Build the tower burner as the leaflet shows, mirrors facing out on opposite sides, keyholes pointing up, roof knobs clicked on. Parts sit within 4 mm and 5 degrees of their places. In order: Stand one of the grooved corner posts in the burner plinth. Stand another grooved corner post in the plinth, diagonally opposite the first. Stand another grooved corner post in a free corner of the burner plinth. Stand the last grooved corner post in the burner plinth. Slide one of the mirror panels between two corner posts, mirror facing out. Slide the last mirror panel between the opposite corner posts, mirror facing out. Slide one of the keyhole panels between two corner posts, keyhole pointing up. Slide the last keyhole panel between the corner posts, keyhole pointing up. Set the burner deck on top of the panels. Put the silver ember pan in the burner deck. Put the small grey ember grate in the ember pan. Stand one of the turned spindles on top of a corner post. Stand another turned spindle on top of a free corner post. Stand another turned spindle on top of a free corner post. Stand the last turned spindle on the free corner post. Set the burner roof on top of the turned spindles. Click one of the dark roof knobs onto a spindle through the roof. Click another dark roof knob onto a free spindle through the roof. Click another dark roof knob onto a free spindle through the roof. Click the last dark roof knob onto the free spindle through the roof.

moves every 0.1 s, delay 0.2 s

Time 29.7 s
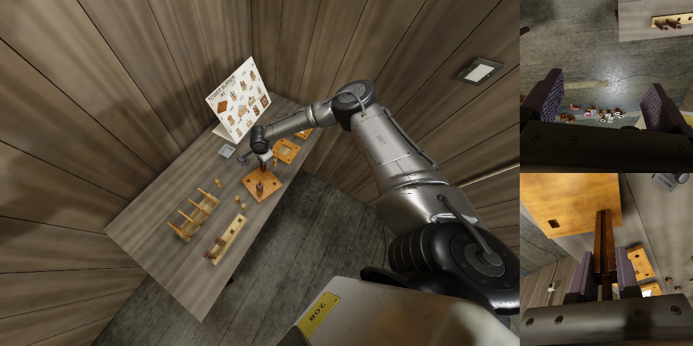C563 R503675359511599509439500579024e563580342 L396546210500600499576501565094e398528133 E460563

hold
hold
hold
R500499500500500500513
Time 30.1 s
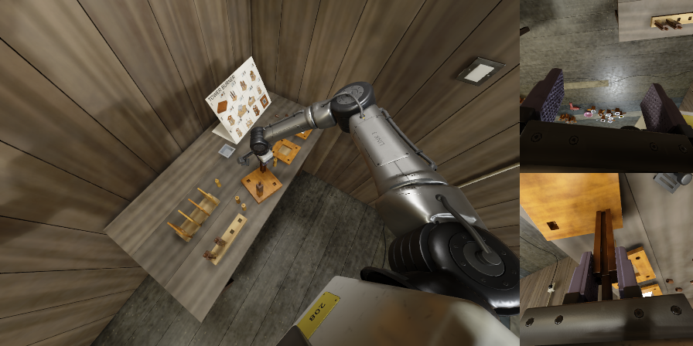C563 R504676359511599508439500579024e562581342 L396546210500600499576501565094e398528133 E460563

hold
hold
hold
hold
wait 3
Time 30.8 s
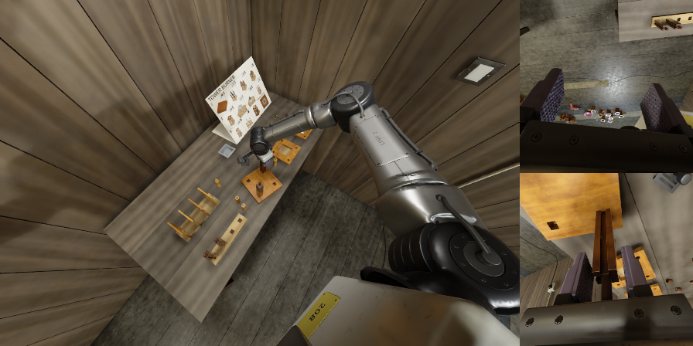C563 R503676359511599509439500579037e562581342 L396546210500600499576501565094e398528133 E460563

R500493500
R500484500e502488502
R500472501
R499465500
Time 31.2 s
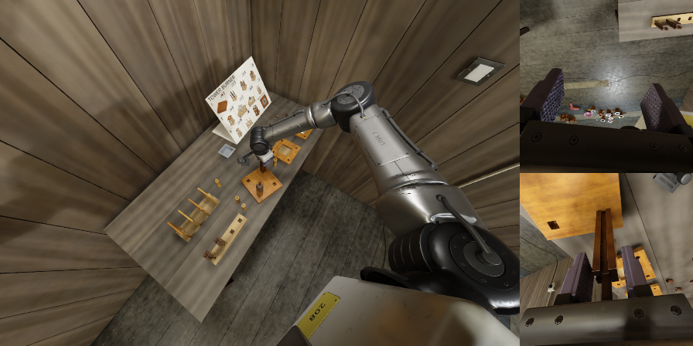C563 R504675359511599508439500579037e563580342 L396546210500600499576501565094e398528133 E460563

R498468494
R493476485500499500503
R486484472500498500500
R480490460500497500505e485493501
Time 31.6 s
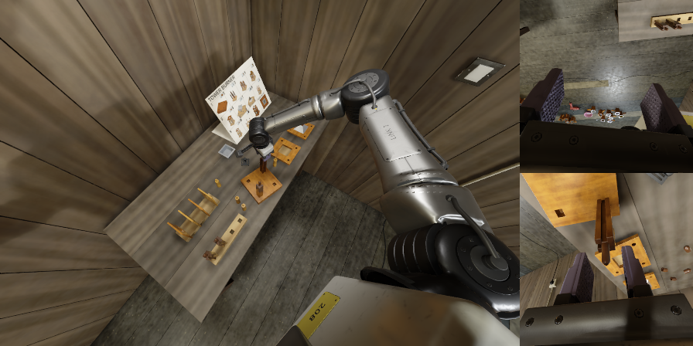C563 R503662358511599509439500579037e566573343 L396546210500600499576500565094e397528133 E460563

R477496453499495500500
R476499451499494500503
R476500450500494500500
R475502450500494500503
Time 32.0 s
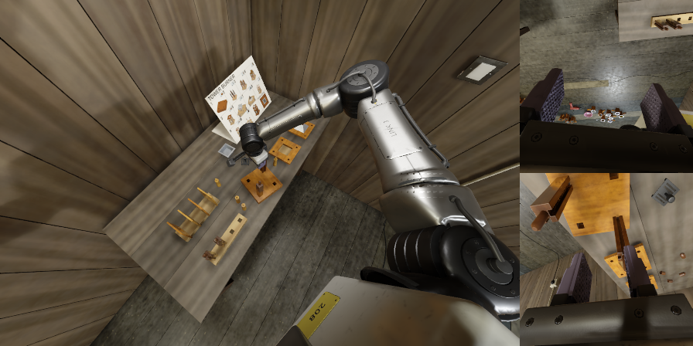C563 R495656342510599509435500576042e561569344 L396545210500600499576501565094e398528133 E460563

R475502451500494500500e462504494
R476502451500494500500
R476502451499494500500
R476503450499494499500
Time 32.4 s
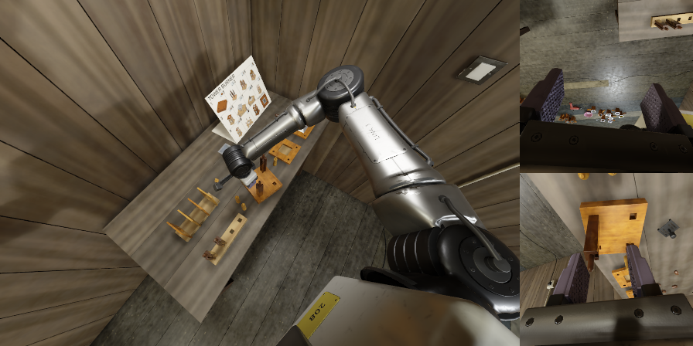C563 R485656321509599510429499570048e547571342 L396545210500600499576501565094e398527133 E460563

R476502450500494500500
R475502451500494500503e457508482
R476502451500494500500e457508479
R476502451500494500500e459509477
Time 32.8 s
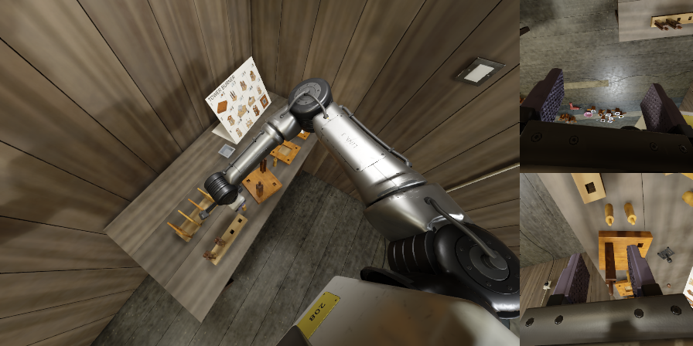C563 R474658299509599511422500563048e530576337 L396546210500600499576501565094e397528133 E460563

R477502453499495500500e462508476
R479502458499496500500
R485501469
R491501480
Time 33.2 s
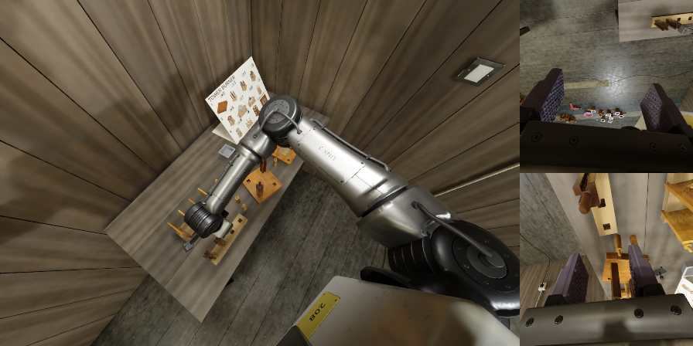C563 R464660278508599511417500556051e512580327 L396547210500600499576501565094e397528133 E460563

R496500491
hold
R500500500
hold
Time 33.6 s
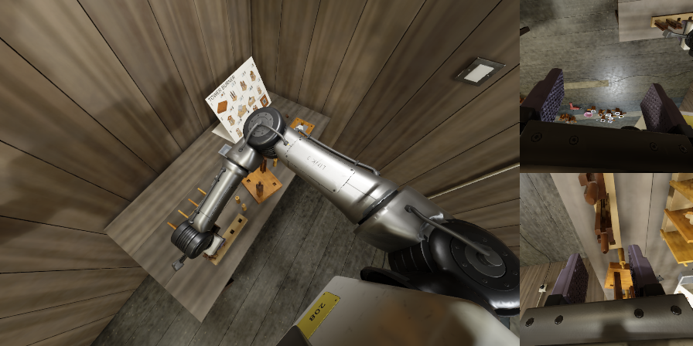C563 R460660269508599511416501555051e504582321 L396546210500600499576501565094e397528133 E460563

R500501500500500500497
R500505500
R500510500
R501520500
R501527500500500501492
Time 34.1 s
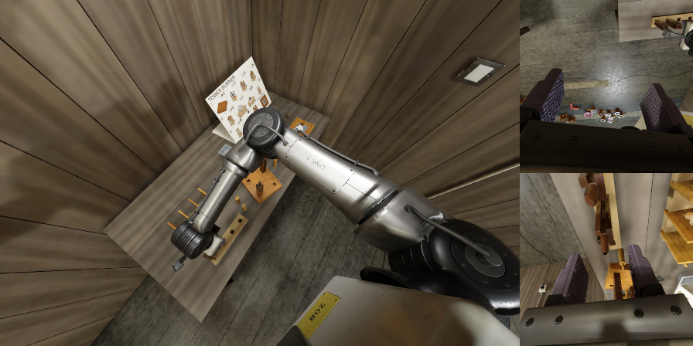C563 R459661269508599511416500555051e504582321 L396546210500600499576500565094e397528133 E460563

R501529500
R500526500
R500520500
R500512500
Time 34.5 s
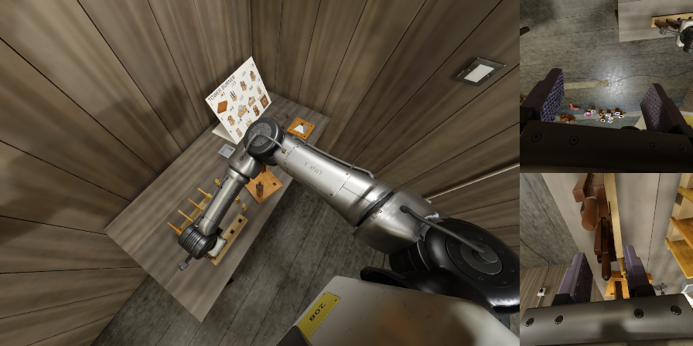C563 R460671269507599511416500555040e504589319 L396546210500600499576500565094e397528133 E460563

R500505500
hold
hold
R500500500501500500460
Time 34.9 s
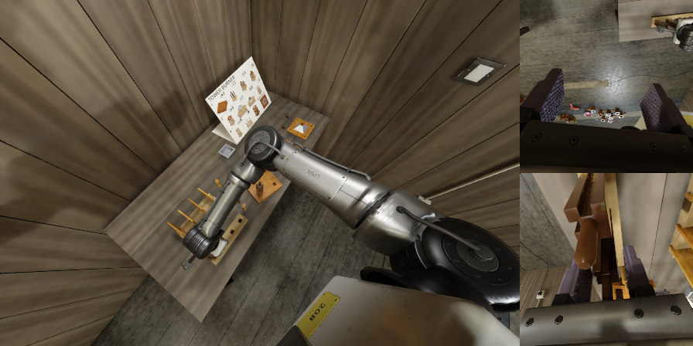C563 R460677269507599511416500555040e505593318 L396546210500600499576501565094e397528133 E460563

hold
hold
hold
hold
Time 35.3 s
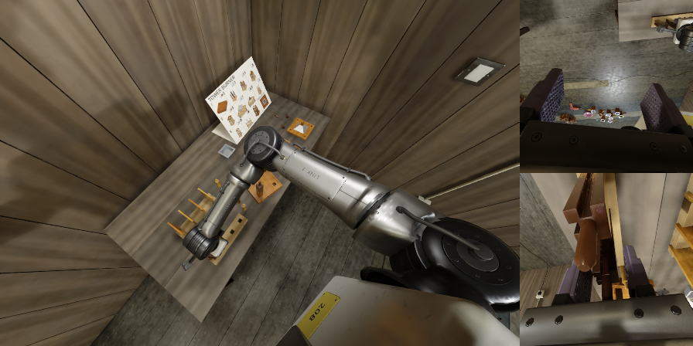C563 R460677269507599512416499555037e504593317 L396546210500600499576501565094e397528133 E460563

hold
hold
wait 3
R500493500
R501485501
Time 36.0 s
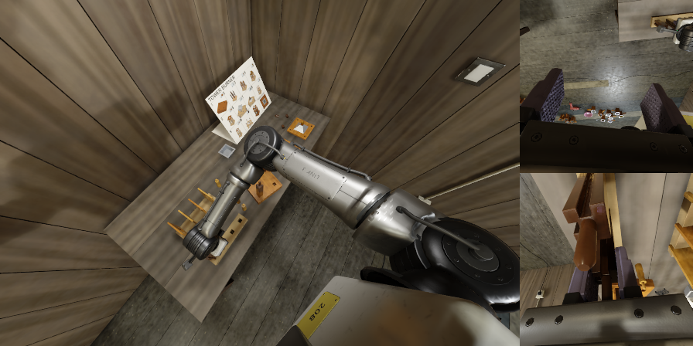C563 R460677269507599512416499555024e504593317 L396546210500600499576500565094e397528133 E460563

R503479503e502484508
R508478506499501499500e506482511
R519481515500506499500
R528486522500512500500
